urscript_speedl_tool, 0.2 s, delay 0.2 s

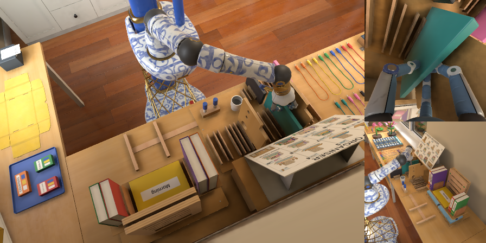R 368 985 516, 33 94 0, 86 -30 42, 11, tips 0 -20 145, 7 8 141, -7 8 142. Base. Camera 1129, -8 90 42, 100 9 0

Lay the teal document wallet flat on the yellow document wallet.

speedl(in_tool([-0.002, 0.004, -0.009, 0.06, 0.00, -0.01]), a=5)
rq_move(255)
set_thumb([0.000, 0.000, 0.000])
set_index([0.000, 0.000, 0.000])
set_middle([0.000, 0.000, 0.000])
set_base([0.000, 0.000, 0.00])
